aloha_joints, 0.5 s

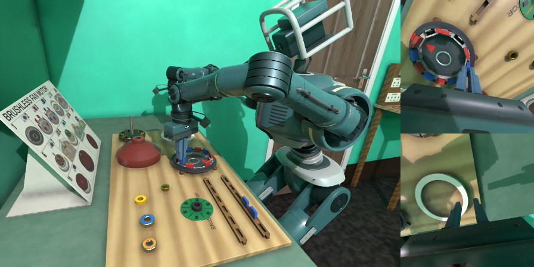R joints 98 74 -90 116 -85 95 -138, 387 -336 78, -1 1 -100, -1 -100 -1, 28. L joints 115 10 -115 92 -64 71 12, 440 0 68, 0 0 -100, 87 50 0, 6. Torso joints 267. Base. Camera 611 671 431, -31 -87 -38, -95 31 5
[2.007, 0.177, -2.003, 1.598, -1.125, 1.245, 0.206, 0.05, 1.707, 1.296, -1.579, 2.022, -1.475, 1.665, -2.403, 0.26, 0.267, 0.000, 0.000, 0.000]

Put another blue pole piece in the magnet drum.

[2.001, 0.173, -2.006, 1.596, -1.131, 1.239, 0.206, 0.00, 1.707, 1.296, -1.579, 2.022, -1.475, 1.665, -2.403, 0.26, 0.267, 0.000, 0.000, 0.000]
